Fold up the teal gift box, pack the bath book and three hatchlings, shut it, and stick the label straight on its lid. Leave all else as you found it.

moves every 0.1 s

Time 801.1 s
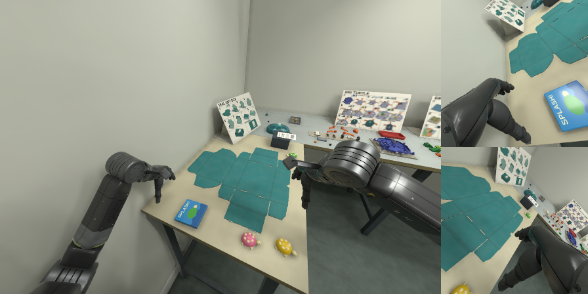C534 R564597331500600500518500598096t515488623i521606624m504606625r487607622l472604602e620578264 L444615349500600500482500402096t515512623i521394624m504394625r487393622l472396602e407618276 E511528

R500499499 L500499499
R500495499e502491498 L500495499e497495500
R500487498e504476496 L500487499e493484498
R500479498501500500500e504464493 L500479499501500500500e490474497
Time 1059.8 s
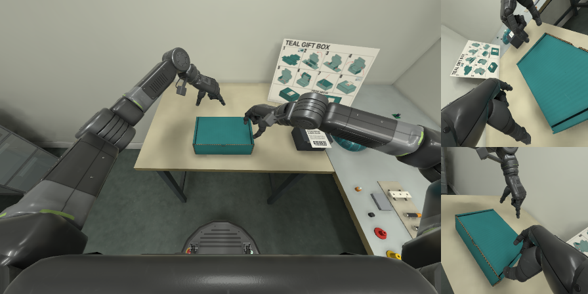C556 R532605343476597505455484588035t515512625i515581625m506544574r490540566l478539560e623563279 L489607382499598521400499497072t515512623i515394624m507456574r490460566l478461559e429571308 E500552

R533487507502485499500 L478471500
R520491504501491500500 L486482500
hold
hold
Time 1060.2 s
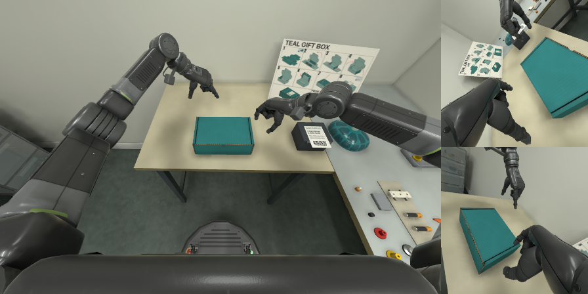C556 R541602345476597504443483580035t515512625i515581625m506544574r490540566l478539560e627560273 L484599383499598521400500497072t515512623i515394624m507456574r490460566l478461559e426568308 E500552

hold
hold
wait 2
R498499498
hold
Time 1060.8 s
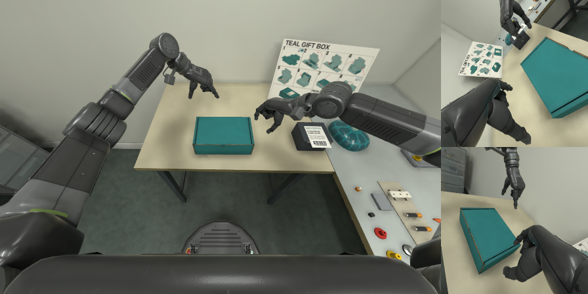C556 R541602345476597504443483580035t515512625i515581625m506544574r490540566l478539560e627560273 L484599383499598521400500497072t515512623i515394624m507456574r490460566l478461559e426568308 E500552

hold
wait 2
Rt500497500i501505501m500500506
Rt500489501i504513502m499505525
Rt500481499i505517500m499528544
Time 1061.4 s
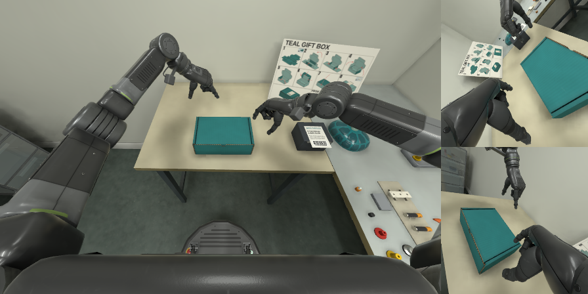C556 R541602345476597503443483580049t515504626i518592627m506545593r490540566l478539560e627560273 L484599383499598521400500497072t515512623i515394624m507456574r490460566l478461559e426568308 E500552

Rt501480498i506515498m498551540
Ri505512498m501553522
Rm503534505
Rm502515500
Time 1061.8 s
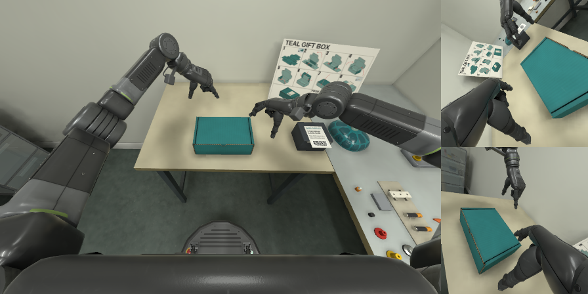C556 R541602345476597503443483580096t515488623i524605624m506603626r490540566l478539560e627560273 L484599383499598521400500497072t515512623i515394624m507456574r490460566l478461559e426568308 E500552

hold
hold
R516499491505505500500t499508501i500496501m500496500 L492498492499496498500t500496501i500504501
R533499482510510500500t499513501i500490501m500490500 L486497485497491496500t500491502i500509502
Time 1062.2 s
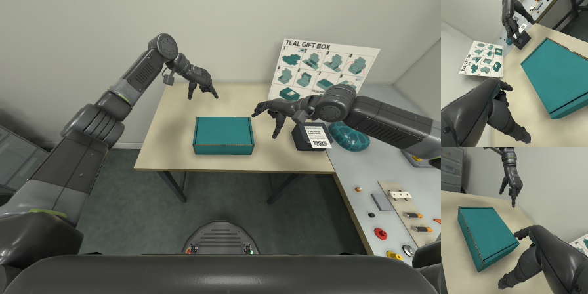C556 R546602343476597509447479582094t515493624i523601626m506603626r490540566l478539560e628559270 L482599381500598520400501493068t515510624i515397625m507456574r490460566l478461559e424569307 E500552

R542499476512514500500t500515501i500489500m500489500 L482497480497488495500t500487501i500512501
R541499476512514500500t500512500i500492499m500489500 L483496479497489495500t500487500i500513500
R541501478512513500500t500512500i500492499m500488500 L482498481497489495500t500490500i500512500
R541502479512513500500t500513500i500489500m500488500 L482498483497489495500t500490500i500513500
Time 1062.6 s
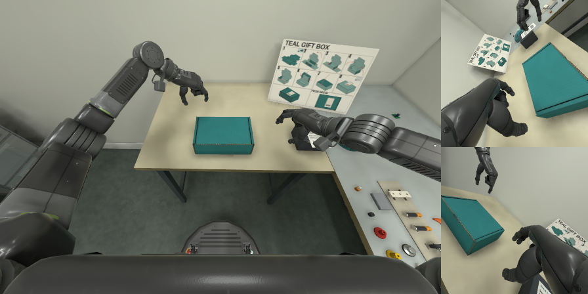C556 R563602335479593530463464586062t515510624i523588625m506587626r490540566l478539560e637557248 L475598373504599516403507477044t515494625i515414625m507456574r490460566l478461559e412574302 E500552

R540501479512514500500t500513500i500488500m500488500 L483498483497489495500t500487500i500512500
R540501479511513500500t500510500i500488500m500488500 L483497482497489495500t500496500i500503500l501500500
R540501478511513500500t500503500m500492500 L483498481497489495500t501486498i501513498m500500498r500500498l501500499
R540501478512513500500t501506499m500496499r500500499l501500499e497486458 L482498481497489495500t500499500i500502500m500500501r500500501l501500500
